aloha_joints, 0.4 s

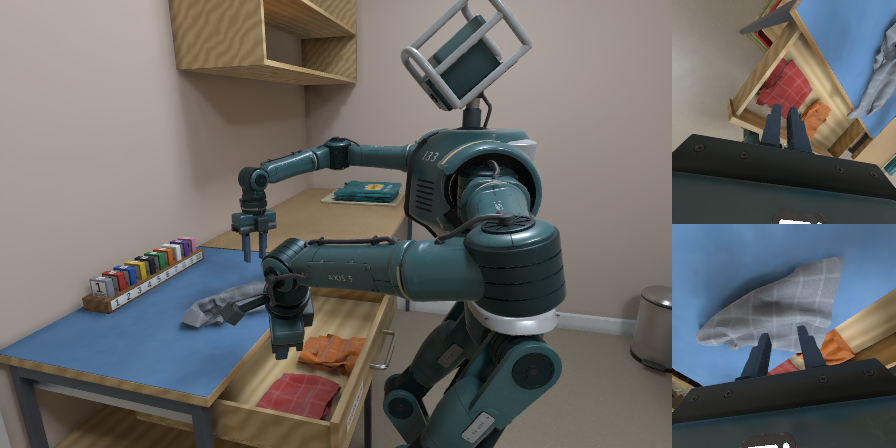R joints 93 23 -100 74 95 -78 -87, 556 -102 922, 4 5 -100, -67 -74 -7, 37. L joints 89 83 -101 117 99 -57 -134, 400 306 903, 19 -39 -90, 26 -87 43, 10. Torso joints 380. Base. Camera 247 928 1303, 8 -96 -27, -100 -8 -2
[1.546, 1.455, -1.764, 2.035, 1.732, -0.999, -2.345, 0.09, 1.629, 0.395, -1.750, 1.293, 1.665, -1.370, -1.514, 0.33, 0.380, 0.000, 0.000, 0.000]

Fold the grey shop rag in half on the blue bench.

[1.546, 1.455, -1.763, 2.035, 1.732, -1.000, -2.345, 0.09, 1.629, 0.415, -1.748, 1.303, 1.671, -1.394, -1.599, 0.33, 0.380, 0.000, 0.000, 0.000]
